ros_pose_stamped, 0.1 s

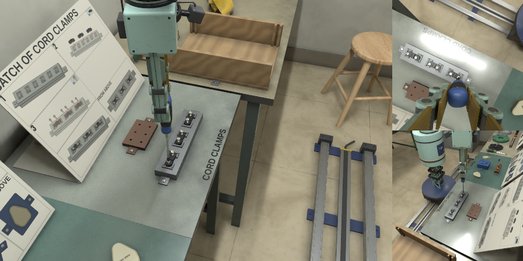R 631 -502 213, -1 0 -100, -30 95 0, 32. Camera 394 28 726, 21 -67 -71, -96 -29 0
pose: {position: {x: 0.6309, y: -0.5018, z: 0.2134}, orientation: {x: 0.154, y: -0.988, z: -0.001, w: 0.005}}
gripper: {position: 0.0320}

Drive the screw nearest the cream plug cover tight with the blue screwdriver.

pose: {position: {x: 0.6302, y: -0.5028, z: 0.2084}, orientation: {x: -0.024, y: -1.000, z: 0.002, w: 0.000}}
gripper: {position: 0.0000}
